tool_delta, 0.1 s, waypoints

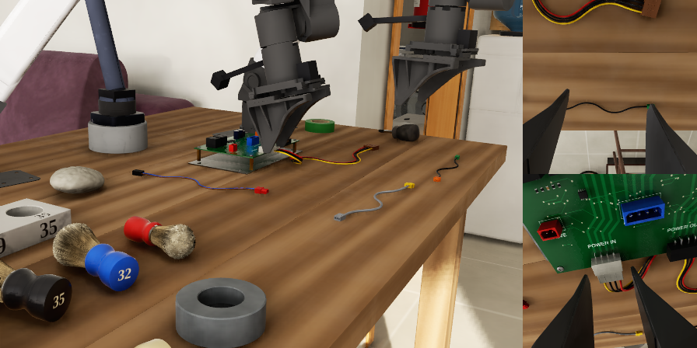R 24 200 931, 23 97 -12, 50 -1 87, 40. L 251 129 1003, -2 100 1, 66 1 75, 75. Camera 239, 1 26 97, 100 -3 0

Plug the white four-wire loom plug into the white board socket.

R501499499 L500500500
